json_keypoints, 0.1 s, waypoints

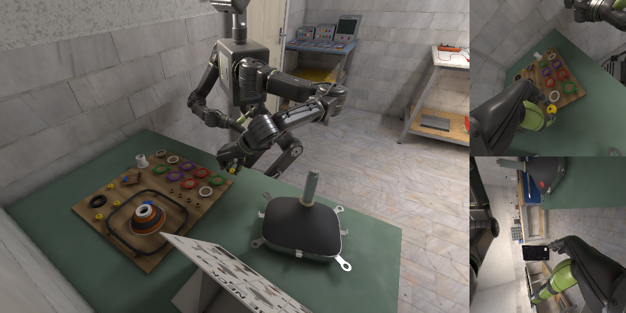R 13 257 173, -94 11 34, -12 80 -59, 96, tips 15 -12 123, 21 106 124, 4 106 125, -13 107 122, -28 104 102. L 212 516 159, 1 -1 -100, -69 72 -1, 6, tips 15 -34 124, 15 -64 125, 7 -45 62, -10 -42 56, -22 -42 50. Base. Camera 346 1046 650, -21 -76 -62, -96 28 -3
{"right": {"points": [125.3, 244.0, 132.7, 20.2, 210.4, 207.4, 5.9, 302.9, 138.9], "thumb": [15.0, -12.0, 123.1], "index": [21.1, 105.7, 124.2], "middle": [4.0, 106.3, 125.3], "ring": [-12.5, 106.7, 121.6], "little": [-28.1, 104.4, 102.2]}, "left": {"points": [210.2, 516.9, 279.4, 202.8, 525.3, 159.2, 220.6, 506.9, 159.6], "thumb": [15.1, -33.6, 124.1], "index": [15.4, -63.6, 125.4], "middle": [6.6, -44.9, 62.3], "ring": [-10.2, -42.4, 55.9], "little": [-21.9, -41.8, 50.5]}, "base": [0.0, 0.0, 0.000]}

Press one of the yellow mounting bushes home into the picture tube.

{"right": {"points": [125.8, 243.9, 132.9, 20.5, 210.5, 207.4, 6.4, 302.8, 138.7]}, "left": {"points": [103.4, 568.0, 277.5, 97.0, 574.3, 157.4, 110.9, 559.9, 157.6], "thumb": [16.1, -45.8, 120.3], "index": [17.3, -50.2, 121.2], "middle": [6.6, -45.0, 62.3], "ring": [-10.5, -42.7, 55.9], "little": [-21.2, -40.9, 50.9]}, "base": [0.2, 0.0, 0.000]}
